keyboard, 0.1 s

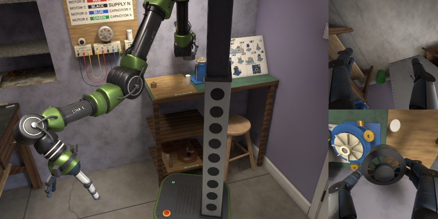R 152 598 1888, -4 100 8, -92 -1 -38, 84, tips 0 -50 145, 12 51 147, -12 51 146. L -305 597 579, 0 100 0, 98 0 -19, 126, tips 0 75 145, 12 -74 147, -12 -74 147. Base. Camera 806, -2 49 87, 100 5 0

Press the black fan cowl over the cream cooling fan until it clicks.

R> d21 r5 s1 e3 x15
